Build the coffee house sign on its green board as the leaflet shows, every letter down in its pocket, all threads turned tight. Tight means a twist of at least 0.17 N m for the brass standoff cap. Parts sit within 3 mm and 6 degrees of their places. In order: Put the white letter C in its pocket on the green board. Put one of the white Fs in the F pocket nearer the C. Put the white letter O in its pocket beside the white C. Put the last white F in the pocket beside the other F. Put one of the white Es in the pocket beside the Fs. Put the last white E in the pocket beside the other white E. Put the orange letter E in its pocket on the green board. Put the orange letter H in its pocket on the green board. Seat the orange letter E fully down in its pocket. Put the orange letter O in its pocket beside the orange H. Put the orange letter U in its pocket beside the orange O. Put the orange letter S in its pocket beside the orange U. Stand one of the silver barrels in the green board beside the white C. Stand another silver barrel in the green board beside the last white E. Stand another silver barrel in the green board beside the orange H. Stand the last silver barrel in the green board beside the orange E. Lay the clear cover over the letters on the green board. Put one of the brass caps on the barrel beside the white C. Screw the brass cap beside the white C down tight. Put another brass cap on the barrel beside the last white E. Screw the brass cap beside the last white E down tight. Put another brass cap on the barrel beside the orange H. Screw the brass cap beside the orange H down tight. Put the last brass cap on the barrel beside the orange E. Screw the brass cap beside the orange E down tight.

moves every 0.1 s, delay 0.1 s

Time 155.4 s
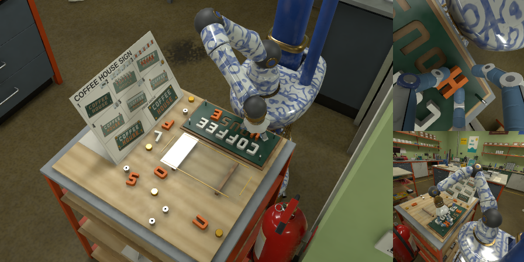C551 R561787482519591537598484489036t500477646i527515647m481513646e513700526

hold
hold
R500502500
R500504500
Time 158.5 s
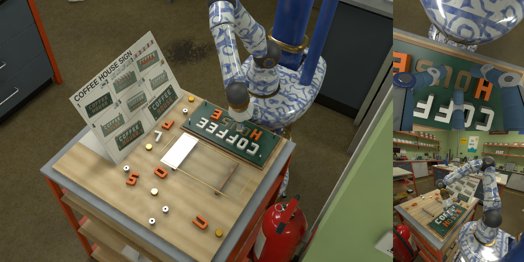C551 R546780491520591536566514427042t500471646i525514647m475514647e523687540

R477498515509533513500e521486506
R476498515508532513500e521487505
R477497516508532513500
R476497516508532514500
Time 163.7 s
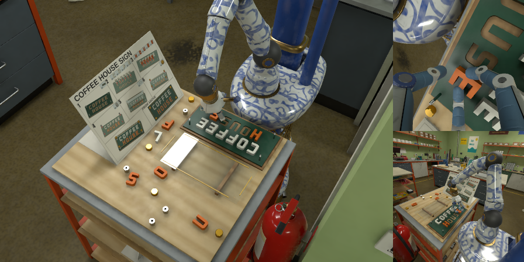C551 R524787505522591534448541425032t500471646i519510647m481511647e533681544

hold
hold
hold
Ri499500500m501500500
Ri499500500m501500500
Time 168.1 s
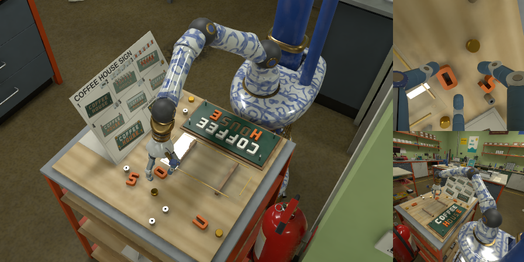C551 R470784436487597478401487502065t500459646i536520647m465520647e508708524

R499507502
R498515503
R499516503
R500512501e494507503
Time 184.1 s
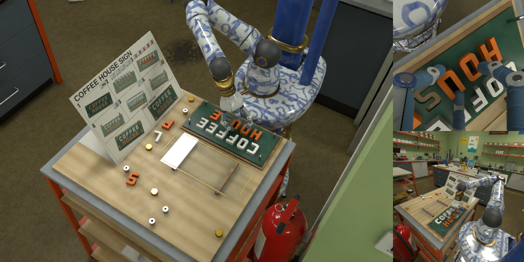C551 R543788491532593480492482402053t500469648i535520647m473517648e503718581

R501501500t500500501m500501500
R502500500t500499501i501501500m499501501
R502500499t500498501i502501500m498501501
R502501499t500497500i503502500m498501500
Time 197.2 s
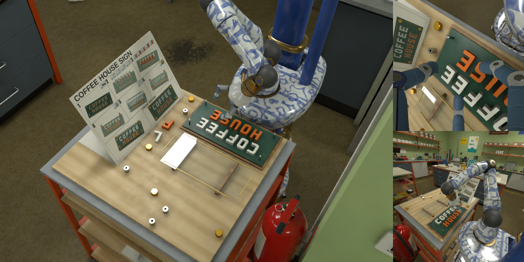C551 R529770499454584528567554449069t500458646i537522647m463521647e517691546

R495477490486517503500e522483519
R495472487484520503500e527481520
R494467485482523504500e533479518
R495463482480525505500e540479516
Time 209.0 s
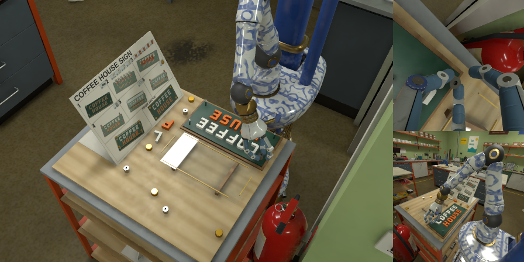C551 R561784451535586462465475410023t500484647i523513646m486509648e549675535

R500505500
R500505500
R500505500
R500504500
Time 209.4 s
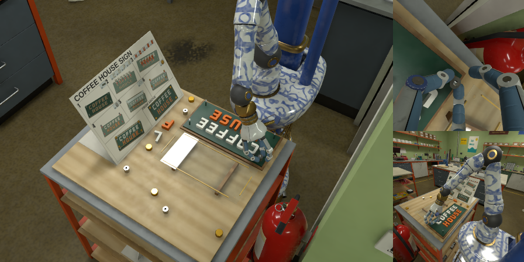C551 R561786451535586462465475410023t500484647i523513646m486509648e547676534

R500502500
hold
hold
Rt500500499m501499499
Rt500501500m501500500
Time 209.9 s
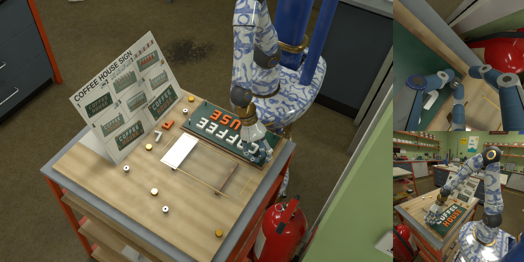C551 R561787451535586462465475410024t500484647i523513646m486509648e546676533

Rt500499500m499500500
R500499500i501501500m499500500
Rt500499500i502501500m498500500
R500499500t500498500i503502500
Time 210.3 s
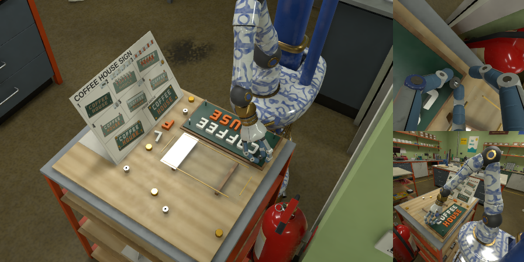C551 R561787451535586462465475410027t500482647i523513646m484510648e546676533

Rt500493499i505503500m495503499
R500497500i503502500m495503499
R500489500i501501500
R497481500501501500500i498499500
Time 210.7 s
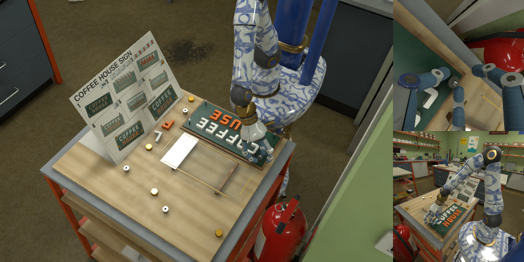C551 R561786451535586462465475410037t500476647i527516646m480512647e547676534

R485477499503506499500i497498500
R471477497507513499500i496498500m500500499
R456484496510520499500i496498500
R447494495511525499500i497498500
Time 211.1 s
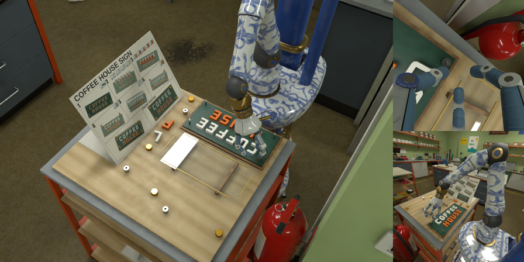C551 R552776451530588464453481414036t500475647i524514646m479513647e553674537

R442499494512528500500
R441500494511529501500
R442500494510529501500
R441500495509530502500
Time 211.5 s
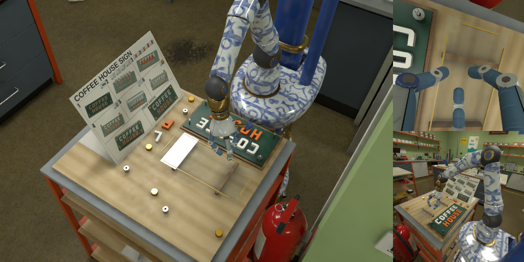C551 R527776448517594470421495439034t500475647i522512646m479513646e548676532

R441500495507530503500
R441500494506530503500
R441500494505530504500
R441500494504530504500
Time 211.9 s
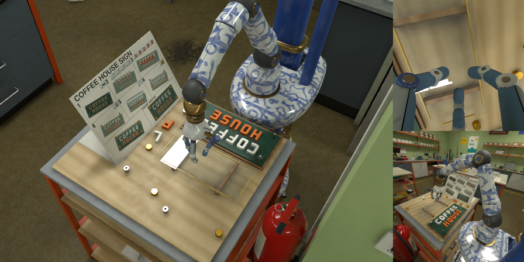C551 R500776446503597477402498479034t500475647i522512646m479513646e541681524

R442500494503530505500
R441501494502531506500
R441501494500531506500
R440501495499530507500e481526478
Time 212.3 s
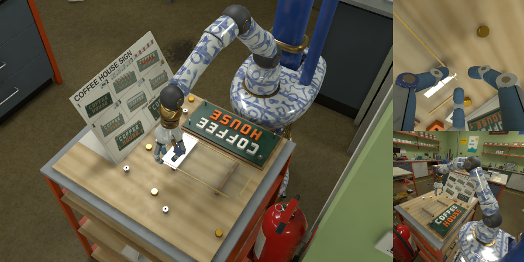C551 R474775444487598483403491524034t500475647i522512646m479513646e534689515

R440501494498530507500e480530478
R441502494498530507500
R450509495497525507500
R460516495497520507500
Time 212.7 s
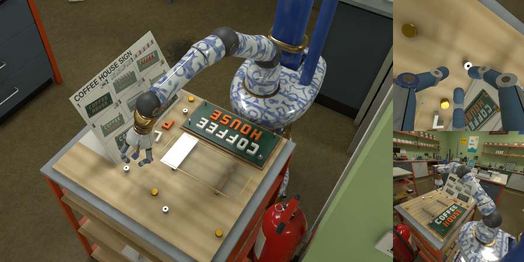C551 R449776442473596491424485563034t500475647i522512646m479513646e525702505

R476519497498512505500
R491520498
R498512500
R500504500
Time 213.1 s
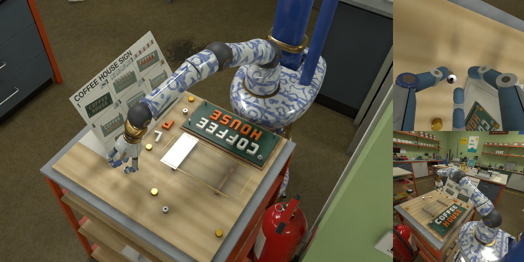C551 R440784441467594493435483574034t500475647i522512646m479513646e521713499

hold
hold
R500508504
R500516508499501500500
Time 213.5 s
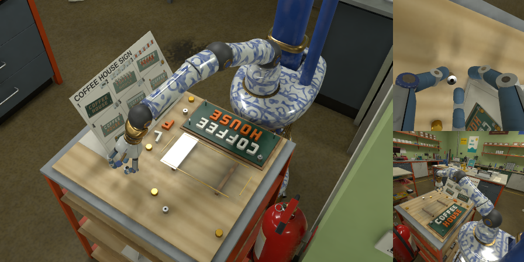C551 R440784441467594492435483574034t500475647i522512646m479513646e521713499

R500517506
R500513503
R500508501
hold
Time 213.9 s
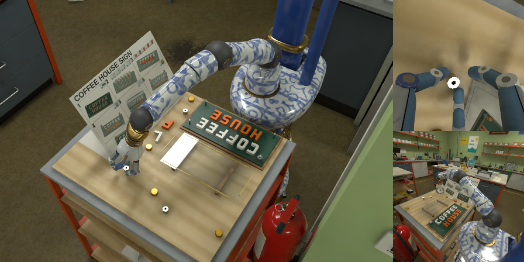C551 R440791443467594492435484575034t500475647i522512646m479513646e521712500

hold
hold
Rt500510500m508495500
hold
hold
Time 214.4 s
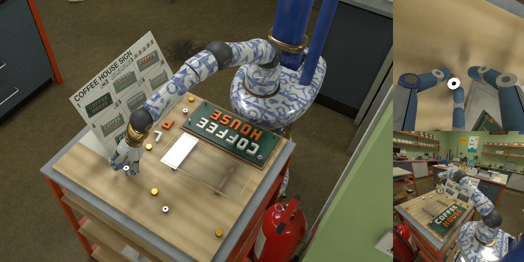C551 R440791443467594492435484575028t500480647i522512646m482511646e521712500

hold
Rt500503499m505496499
Rt500505499m507494499
Rt500506498m508493498
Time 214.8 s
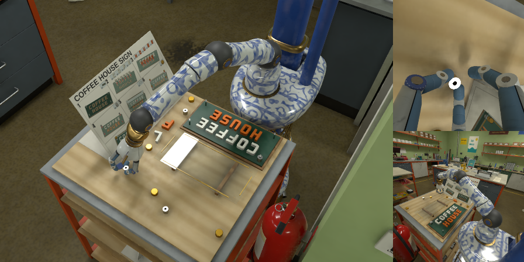C551 R440791443467594492435484575024t500483647i522512646m485509647e521712500

Rt500507498m508491497
Rt500508496m508490495
Rm508489494
hold
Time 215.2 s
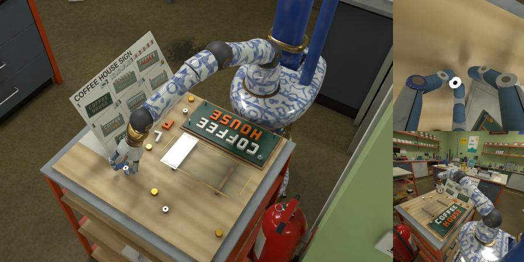C551 R440791443467594492435484575022t500484647i522512646m487509648e521712500

hold
R501490500
R504482503
R515480514500500501500
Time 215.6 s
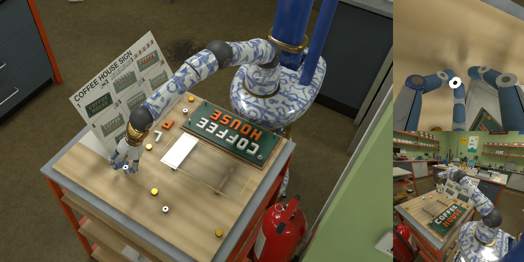C551 R440789443467594492435484575022t500484647i522512646m487509648e521712500

R528482525
R538486532
R543491535501500500500
R544494537
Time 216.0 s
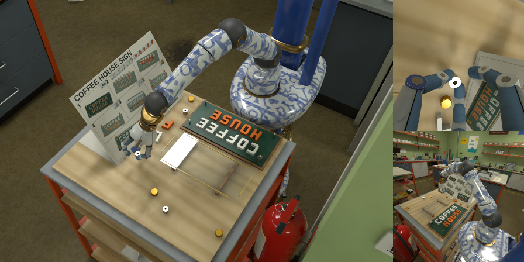C551 R453782454465593491436483575022t500484647i522512646m487509648e531696507

R545494538
R545494538
R545493538501500500500
R545494537
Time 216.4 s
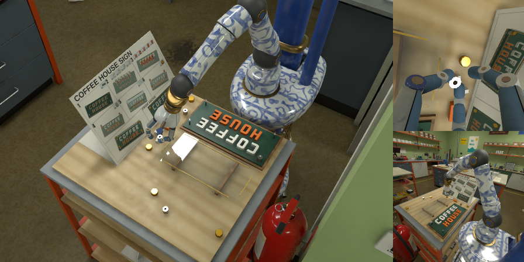C551 R472779471464593491436482574022t500484647i522512646m487509648e546681520

R544494536
R540495534
R536497531502500499500
R526501524
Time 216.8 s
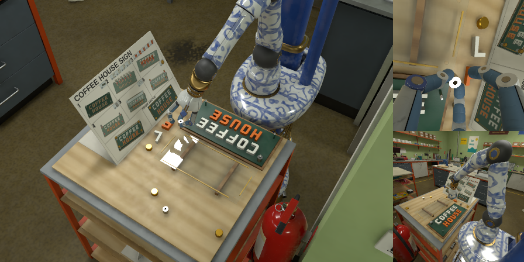C551 R490777486463593492436481574022t500484647i522512646m487509648e560672535

R517504515
R508503507
hold
hold
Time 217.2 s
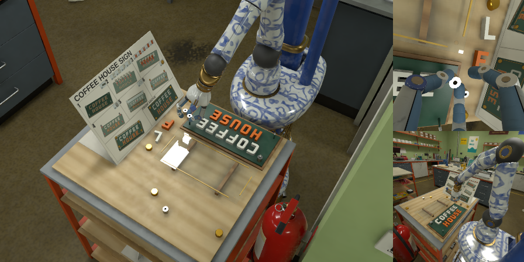C551 R496778492464593493436481574022t500484647i522512646m487509648e565671543

R500500500
hold
R500501503
R500502506
hold
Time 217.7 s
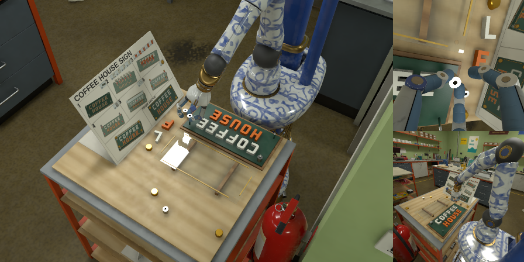C551 R496778493464593493436481574022t500484647i522512646m487509648e565671543

hold
hold
R499500500
hold
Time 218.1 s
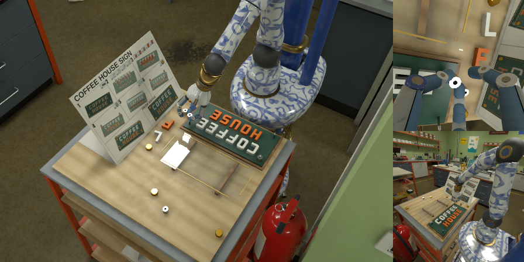C551 R496778494464593493436481574022t500484647i522512646m487509648e565671543

R499501500
R500503500
R500505500
R500505500
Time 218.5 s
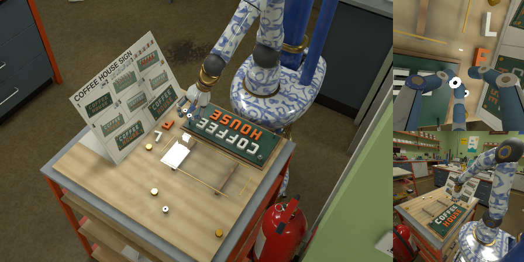C551 R495780494464593493436481574022t500484647i522512646m487509648e565671542

R500505501
R500505501
R500505500
R500505500
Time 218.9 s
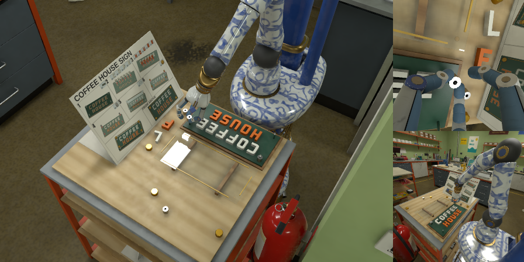C551 R495782494464593493436481574022t500484647i522512646m487509648e564671541

R500506500t500501500m499498499
R500505500t500502499m499497497
R500505500t500503499m498496497
R500505500t500505498m500495496
